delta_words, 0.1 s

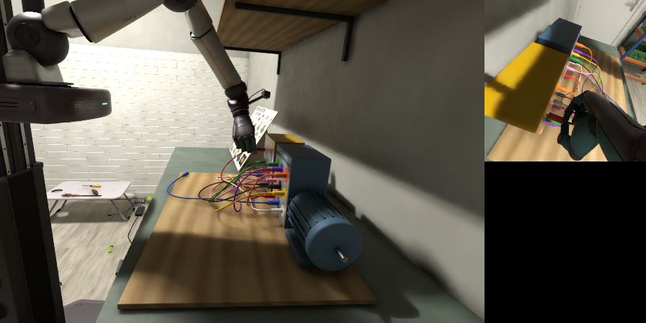R 56 205 882, 31 92 23, 1 24 -97, 0, tips 18 37 105, 20 52 107, 6 43 71, -10 40 63, -21 39 57. Base. Camera 1154, 2 26 97, 100 -6 0

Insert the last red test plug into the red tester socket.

R right 5 up 1 open 1t501506498i501493496m500500498r500500498l500501498 B500500500
